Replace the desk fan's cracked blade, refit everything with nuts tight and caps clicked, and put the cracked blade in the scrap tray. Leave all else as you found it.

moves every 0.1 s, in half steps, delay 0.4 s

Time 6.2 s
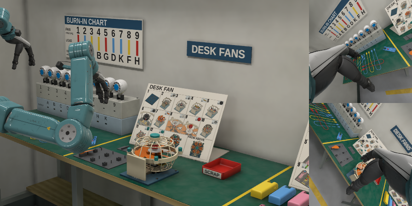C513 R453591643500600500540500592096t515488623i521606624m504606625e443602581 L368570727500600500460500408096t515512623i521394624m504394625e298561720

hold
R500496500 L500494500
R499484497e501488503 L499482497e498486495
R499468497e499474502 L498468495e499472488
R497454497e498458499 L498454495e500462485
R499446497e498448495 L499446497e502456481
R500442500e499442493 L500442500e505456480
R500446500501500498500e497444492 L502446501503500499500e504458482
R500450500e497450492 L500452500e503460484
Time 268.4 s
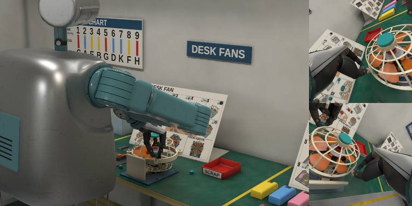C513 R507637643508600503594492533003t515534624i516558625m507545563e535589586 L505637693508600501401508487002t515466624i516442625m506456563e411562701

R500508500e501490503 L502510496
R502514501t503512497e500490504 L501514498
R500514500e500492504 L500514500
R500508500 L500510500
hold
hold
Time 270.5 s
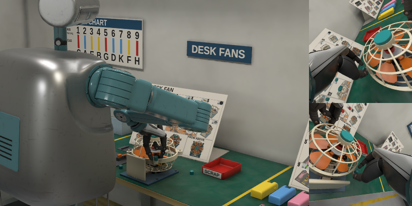C513 R508639643508600503594492533012t515528625i515566626m506543570e536587587 L506640692508600501401508487011t515472624i515435626m506456567e412564701

R500480500m500500502e505474509 L497478501m500500502
R499486497e505478509 L497486501
R499494497e502488505 L497496501
hold
L500498500
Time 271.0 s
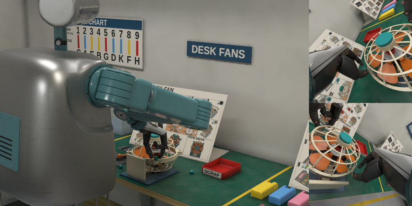C513 R508637643508600503594492533011t515528625i515566626m506543573e537584588 L506637692508600501401508487011t515472624i515435626m507457573e411563701

Rt500502500i501497500 Lt500499500i500503500
Rt500506500i501493500 Lt500495500i501507500
hold
Rt499506500i500493500 Lt500495500i501507500
Rt500506500i501493500 Lt499496500i500507500
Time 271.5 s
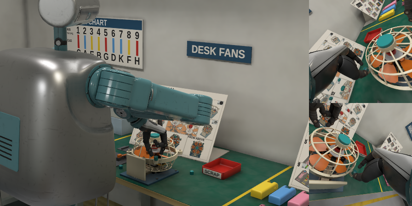C513 R507636643508600503594492533010t515529625i515565626m506543574e537582588 L505636692508600501401508487010t515471624i515435626m507457574e411562701

Rt500506500i501493500 Lt499496500i500507500
Rt500506499i501493499 Lt500495500i501506499
Rt500503499i500496499 Lt500495500
Rt500508497i501491497m500500499 Lt500495500
Rt501513496i502486495m500500497 Lt500495500
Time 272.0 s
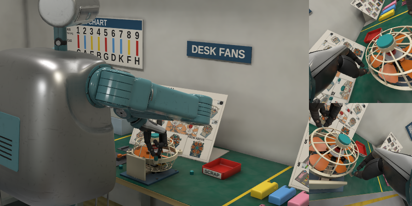C513 R507636643508600503594492533000t515538625i516555626m506543574e537582588 L505636692508600501401508487000t515465624i516446626m507457574e411562701

Rt502519493i504480492 Lt500496498i500505498
Rm500500497 Lt501490496i501511496m500500498
Rt501511497i501491497m500500497 Lt502484493i503518493m500500497
Rt501505499i500499500m500500497 Lt502481493i503519492m500500497
Rt501505499m500500499 Lm500500497
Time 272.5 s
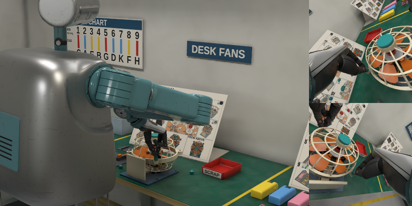C513 R507636643508600503594492533000t515541624i517551625m506543572e537582588 L505636692508600501401508487000t515460625i517448626m507457574e411562701

Rt502516495i502487495 Lt502486495i502513495m500500497
Rt502519493i503482493m500501499 Lt502490497i500509497m500500497
Rt502517493i503483493m500500497 Li500508497m500500497
Rt502513495i502487495m500500497 Lt502492498i501507498m500499498
Rt501501500i498500500m500499500 Lt501494499i500503499m500500501
Rm500500504 Lt501490497i501507497
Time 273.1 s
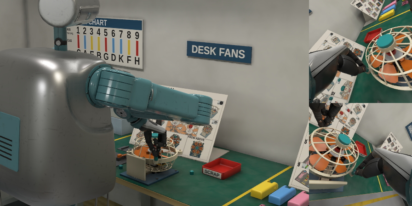C513 R507636643508600503594492533000t514542625i517551626m506543569e537582588 L505636692508600501401508487000t514459624i518450625m507457569e411562701

Rm500500506 Lt502481493i503518493m499500500
Rt503518494i503485494m500500503 Lt503480492i504519492m500499498
Rt503517494i503485494m500501498 Lm500500497
Rm500500497 Lt502499500i500501500m500500499
Ri499486494m500500497 Lt502495499i500503499m500500503
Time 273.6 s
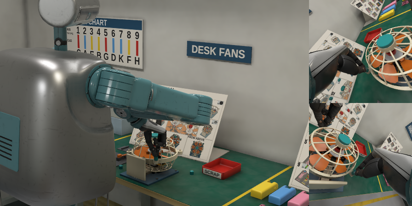C513 R507636643508600503594492533000t514540625i517552626m506543569e537582588 L505636692508600501401508487000t514459625i517449625m507457568e411562701

Rt503516494i500484493m500500497 Lt503488496i502511496m500500503
Rt503516494 Lt503483494i503516494m500500501
Rt504515494i503485494m500501498 Lt503485494i503514494m500500498
Lt502492497i501507497
Lt503489496i501509496m500500499
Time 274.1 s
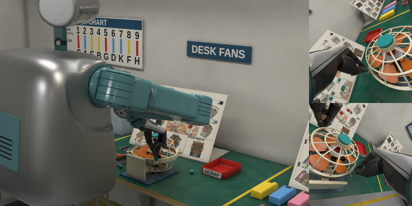C513 R507636643508600503594492533000t513543624i518551626m506544568e537582588 L505636692508600501401508487000t514459625i517449626m506456568e411562701

Rt503515494i498484493m500500499 Lt503481493i501519492m500500499
Lm500499498
Rt505512495m500500499 Lm500500497
Rt504496502i495504501m500500501 Lt503500500i500499500m500500499
Rt504495502i495505501m500499505 Lt503499500m500501504
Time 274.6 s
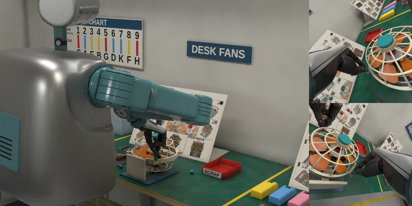C513 R507636643508600503594492533000t513546623i523548625m506545565e537582588 L505636692508600501401508487000t514458624i517449625m506456567e411562701

Rt506511496i499488495m500499506 Lt503491497i501508497m500501506
Rt508515494i502485493m500500501 Lt504479492i503520492m500500502
Rt509514495i503486494m500500497 Lm500499498
Rt507496502i499506502m500500499 Lt504482493i503517493m500500497
Ri499506502m500499503 Lt503500500i499499500m500500499
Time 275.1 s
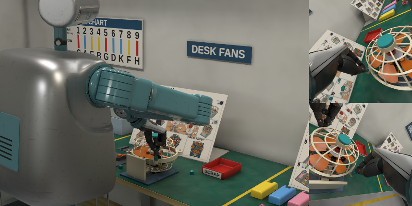C513 R507636643508600503594492533000t508547623i518547624m506544567e537582588 L505636692508600501401508487000t513459625i517448626m506456567e411562701

Rm500500505 Lm500500503
Rm500500505 Lt504487496i501511496m500500504
Rt508499501i500501500 Lt504479492i503520492m500500501
Rt508500501 Lm500500497
Rt509514495i502487494m500500499 Lt503495499i501504499m500500497
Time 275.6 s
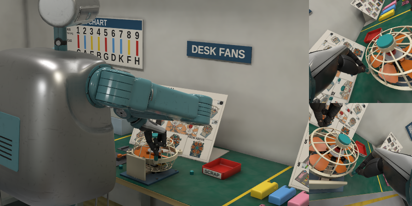C513 R507636643508600503594492533000t508546623i517547624m506543569e537582588 L505636692508600501401508487000t512459625i517449626m506456566e411562701

Rt509516494i503485493m500500497 Lt504499500i499498500m500500501
Ri502486494 Lm500500504
Rm500500497 Lt504483494i502516494m500500503
Rt508495502i499506502m500500497 Lt504479492i503520492m500500498
hold
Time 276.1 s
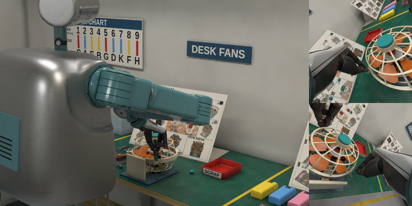C513 R507636643508600503594492533000t508548622i519545623m506544572e537582588 L505636692508600501401508487000t512459625i518450625m506456567e411562701

R500504500t508496502i499506502m500500501 L500506500t503500500i499499500
R498512499t509516494i503486493e500494504 L500514500m500500502
R498518499m500500498e499492506 L500518500t504494498i500504498m500500504
R500520500e499492506 L498522499t505480492i503520491m500500501
R501522498i502489495e498498504 L498524499i503520492m500500497
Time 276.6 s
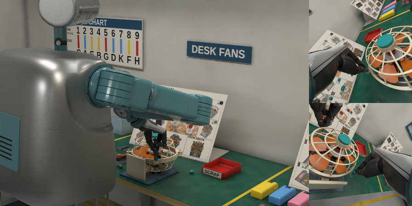C513 R507636643508600503594492533000t508546623i518546624m506544568e537582588 L505636692508600501401508487000t511457624i518451625m506456567e411562701

Rm500500497 Lt505484494m500500497
Rm500500497 Lt504489497i502514495m500500497
Rt507496503i498508503m500500501 Lt504493498i501509497m500500499
Rm500499504 Lm500500501
Rm500499506 Lt505499500i500498501m500500503
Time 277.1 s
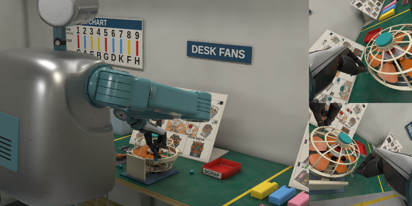C513 R508637643508600504594491533000t508548622i518543623m506544567e537580590 L505637692509600501401509487000t511458624i517450625m506456567e411564701

R500520500t508499501m500500506 Lt505492498i501508497m500500504
Rt509511496i501495498m500500501 Lm500500502
Ri501494498m500501498 Lm500500501
Rt508511496i501493497m500500497
Rt508497501i499507502m500500499
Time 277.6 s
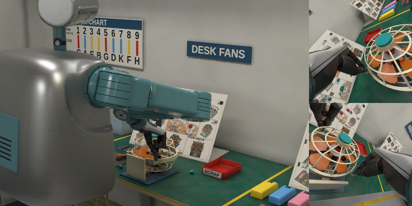C513 R507637643508600504594491533000t507544624i518544623m506543570e537580590 L505637692509600501401509487000t511459624i517450625m506456568e412564701

Rt508497502m500500502
R500508500m500500504e500490504 L498510504
R500496500e502474510 L498498504
R500488500m500500503e501468512 L499490502
R501480503498498499500e503466508 L496482498499498502500t504494499i500504499
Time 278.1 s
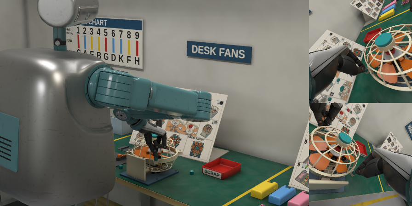C513 R507637643508600504594491533000t508544623i518543623m506544569e537580590 L505637692509600501401509487000t511458624i517450625m506456570e411564701

R512468508498488499500e512452499 L488470492499488502500m500500501
R528460515499476502500t507499501e527442479 L473462486500474500500
R556466532499462502500t507496501i498509503e541444453 L446468473500460500500t504498499i500499500m500500502
R581480545500452500500t507489501i497516503e545456435 L423480461502450501500t504507500i499490501m500500503
R592502553500446500500t507483501i497523503e539474432 L413502454502444501500t504513500i499484501m500500503
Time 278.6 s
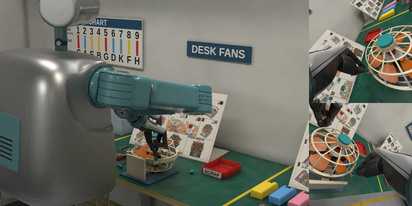C513 R508634643508600503593492535000t508544624i518545623m506544574e538571591 L505635692508600501401508486000t511459625i517450625m506456570e410561702

R594522554502444501500t507484501i497522502e532488438 L413524454500442500500t503513500i498482501m500500503
R587544550502442501500i499511499 L420550459500442500500i499488499
R579562544502444501500 L429568463499442502500
R562582532502444501500i500501499 L447584472499442502500e534572478
R545594522502446501500 L463592479499444502500e541574472
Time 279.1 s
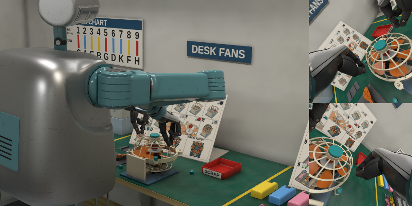C513 R525630653506600504573493567005t514533625i515560627m506544574e548562577 L488630684507600504415508448003t515467625i516441627m506457573e401565703

R527586512503456499500 L480582486501454503500e539566472
R513568506503466499500 L490564493501466503500e529552476
R503540503500480500500 L496536498502482501500
L498514499500494500500
hold
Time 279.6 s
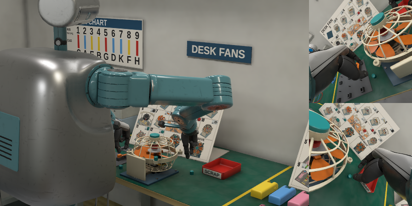C513 R540646662502600506537493593014t515527624i515567625m506544574e549567573 L474646677505600506448508415014t515474625i515433626m506457575e406580699

hold
R502516496 L501516498
R502530495 L502530496
R502536495 L502534496
R501528498 L503526499
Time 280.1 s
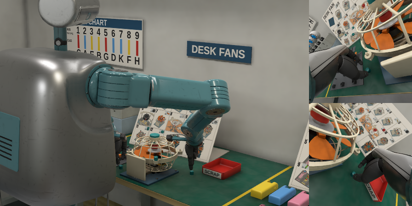C513 R542655663502600507521493597014t515527624i515567625m506544574e548570575 L472655676503600507462508408014t515474625i515433626m506457575e409587696

R500518500 L500516500
hold
hold
Rt501502500i500497500 Lt500496500i500504500
Rt500505500i500495500 Lt500494500i500506500
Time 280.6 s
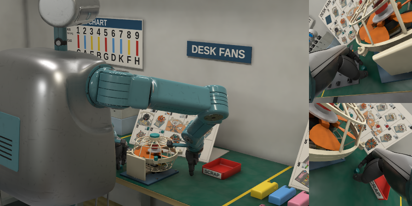C513 R543661662502600507522493597014t515527624i515567625m506544574e547575575 L473661675503600507462508408014t515474625i515433626m506457575e410590694

Lt500494500i500506500
Ri501495500 Lt500493500i500506500
Rt501505500i501495500 Lt500494500i501506500
Rt501505500i501495500 Lt500493499i501507499
Rt500505500i500495500 Lt500496499i500503499
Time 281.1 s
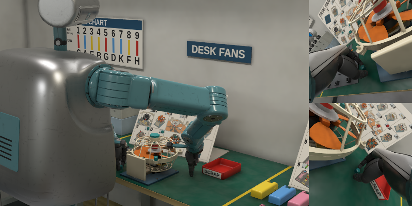C513 R542661662502600507521493597010t514528624i515563625m506544574e547575575 L473661675503600507462508408008t515470625i515438626m506457575e410590694

Rt500506500i500495500 Lt501492498i501506498m500500499
Rt501505499i500497499 Lt501487496i502510496m500500497
Rt501509497i501493497m500500498 Lt501485495i502512495
Rt502514495i502489495m500500497 Li502512496m500500497
Rm500500497 Li502513496m500500497
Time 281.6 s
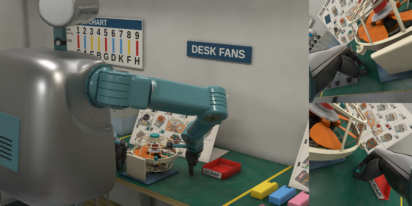C513 R542661662502600507521493597005t514531625i516558626m506544574e547575575 L473661675503600507462507408004t515468625i516442626m506456575e410590694

Ri502489496m500500497 Lt501487496m500500497
Rm500500497 Lm500500497
R500500500m500500497 L500498500
R500482500 L500480500m500500497
R502464501m500500497 L502464501e502478510
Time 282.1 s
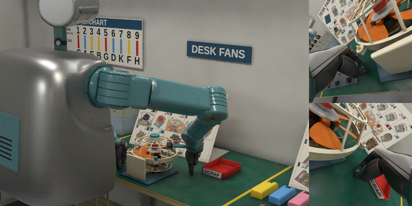C513 R542661662502600507521493597003t515533624i516557625m506544571e547575575 L473662675503600507462508408002t515466624i516442626m506456570e410591694

R500470500t501509498i501492498m500500497 L502470501
R500488500t501506499i501495499m500500497 Lm500500497
hold
hold
L498500499t502488496m500499498
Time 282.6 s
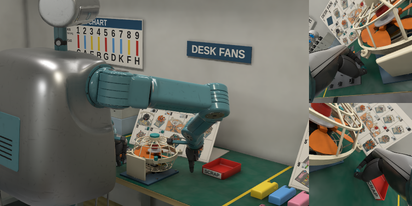C513 R542657662502600507522492597003t515533624i516557625m507544566e548571574 L473656675503600507462508408002t515466624i516442626m507456566e410588695

R497490501500498500500 L498490499500498500500
R495474502500496500500e504474502 L501474498500496500500
R489454506500492500500e505456504 L507454494500494500500
R477436512500488500500i500494498m500500501e502442510 L512434488500490500500
R468426518500486500500e499436513 L521426479500488500500
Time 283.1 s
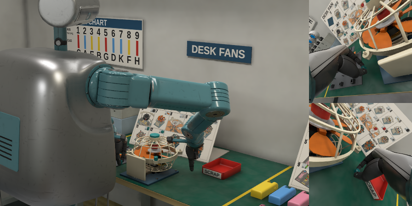C513 R542656662502600507521493597004t515532625i516558626m507544565e548571575 L473656675503600507462508408002t515466624i516442626m507455563e410587695

R459426523500484500500e493436521 L532430468500488500500e556478488
R460448521500486500500 L535448467501490503500e565474483
R468476518499488502500 L531476470499492502500e558474482
R479498512 L521496479500494500500e542482486
R490502507 Le521490492
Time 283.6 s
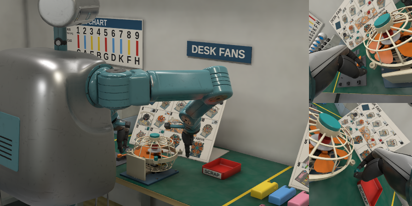C513 R536640666501600508511492599004t515532625i516558626m507544566e548557577 L477640671503600507470508405003t515466624i516442626m507455563e417582695

hold
L500500500
hold
hold
R499504502 L502504501
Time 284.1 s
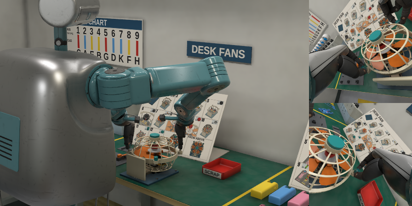C513 R531637669500600507506493600004t515532625i516558626m507544566e546554580 L481637667502600508475508404003t516466624i516442626m507455563e426578692

R499506502 L502508501e504492500
R499510502 L502512501e509488500
R500514500 L502512501e507490499
L500510500e505494498
R500504500 Le503498499
hold
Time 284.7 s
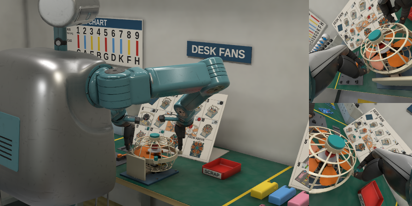C513 R531638669500600508506492600004t515532625i516558626m507544566e546555581 L482638667502600508474508404003t516466624i516442626m507455563e427577692

hold
hold
Rt500503499i500497499 Lt501494499i501507498
Rt500499500i500499500 Lt500499500i500501500
Ri500501500 Lt500501500i500499500
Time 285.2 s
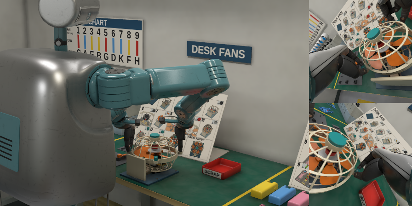C513 R531640669500600508506492600004t515532625i516558626m507544566e546556581 L482639667502600508474508404003t515466624i516442626m507455563e428577692

Rt501498500i500502500 Lt500501500i500498500
Rt501498500i500502500 Lt500502499i500498499
Rt500497500i499503500 Lt500503500i499497500
Rt500497500i499505500m500500502 Lt500505500i499494500m500501504
Rt500498500m500501504 Lt500503500i499495500
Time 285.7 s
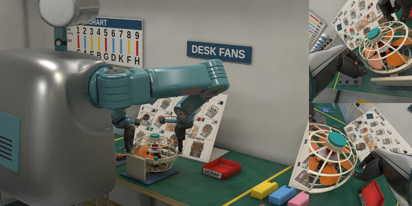C513 R531639669500600508506492600006t514531625i516560626m507544566e546556581 L482639667502600508474508404005t515468625i516440626m507455563e428577692

Lt500501500m500501508
Rm499501503 Li500500499m500500505
Rt500501500
Rm500500502 Lm500500502
R500494500m500500502 L500494500m500500502
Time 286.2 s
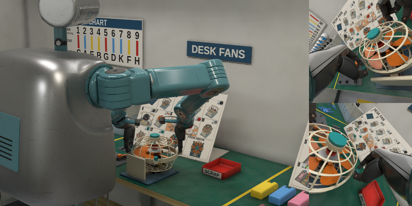C513 R531639669500600508506492600012t515528625i515565626m507545569e546556581 L482639667502600508474508404012t515472624i515434626m507456567e428577692

R500484500 L500484500e504482502
R500480500m500500502 L500480500m499500502e505472502
R501484498 L499484497m499500502e508474501
R501492498501498498500m500499501 Le506484501
Rm500499501 L500496500
R501500503500500500500 Lm500500501
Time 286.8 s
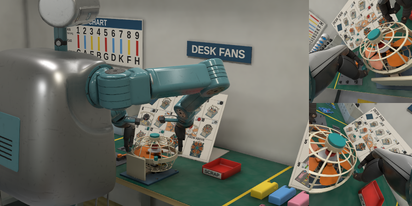C513 R531637669500600508506492600012t515528625i515565626m506545572e546554581 L482637667502600508474508404011t515472625i515435625m507456572e428573692

R499500502
Rt501506500i501493500 Lt500495500i500503501
hold
Rt500506500i501493500 Lt500495500i500504500
Rt500505500i501493500 Lt500495500i501507500
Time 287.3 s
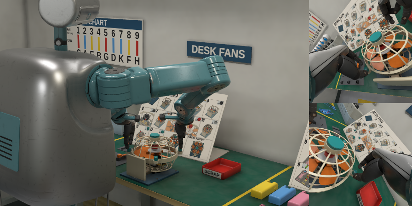C513 R531636669501600508505492600011t515528625i515565626m506544574e547553580 L481636666502600508474508404011t515472625i515435625m506457574e429571692

Rt500505500i501493500 Lt500495500
Rt500505500i501493499 Lt500495500i501506500
Rt500506500 Lt500495500i501507500
Rt500502499i500496499 Lt500495500i500506500
R500504500t500508497i501491497m500500499 L500504500
